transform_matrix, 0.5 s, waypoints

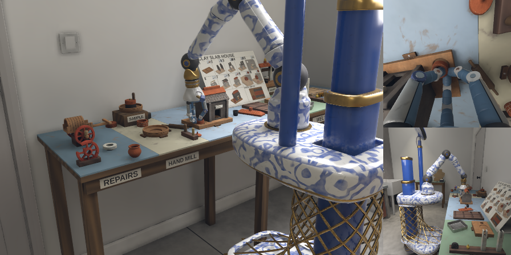R 474 85 32, 0 -9 -100, 69 72 -7, 2, tips 0 -10 146, 7 4 145, -7 4 145. Base. Camera -683 956 442, 77 -56 -29, -60 -80 -3
matrix: -0.723 0.691 -0.002 0.474 0.688 0.720 -0.094 0.085 -0.063 -0.070 -0.996 0.032; gripper: 0.002; thumb: 0.000 -0.010 0.146; index: 0.007 0.004 0.145; middle: -0.007 0.004 0.145
base: 0.000 0.000 0.000

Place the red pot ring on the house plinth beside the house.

matrix: -0.729 0.684 -0.006 0.474 0.682 0.726 -0.090 0.083 -0.058 -0.070 -0.996 0.030; gripper: 0.000; thumb: 0.000 -0.007 0.145; index: 0.005 0.001 0.144; middle: -0.006 0.002 0.144
